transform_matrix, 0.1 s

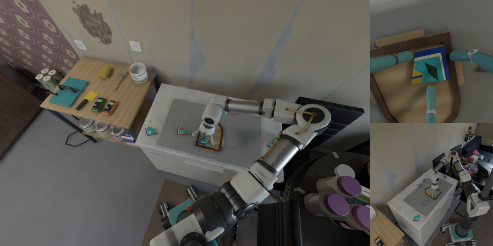R 391 -310 42, 1 3 -100, 100 7 1, 65, tips 0 -39 200, 34 20 200, -34 19 200. Base. Camera 126 -40 932, 42 -22 -88, -47 -88 0
matrix: -0.070 0.997 0.012 0.391 0.997 0.070 0.029 -0.310 0.028 0.014 -1.000 0.042; gripper: 0.065; thumb: 0.000 -0.039 0.200; index: 0.034 0.020 0.200; middle: -0.034 0.019 0.200
base: 0.000 0.000 0.000

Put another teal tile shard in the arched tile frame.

matrix: 0.070 0.995 0.072 0.399 0.998 -0.070 -0.004 -0.321 0.001 0.072 -0.997 0.070; gripper: 0.091; thumb: 0.000 -0.053 0.200; index: 0.046 0.027 0.200; middle: -0.046 0.027 0.200
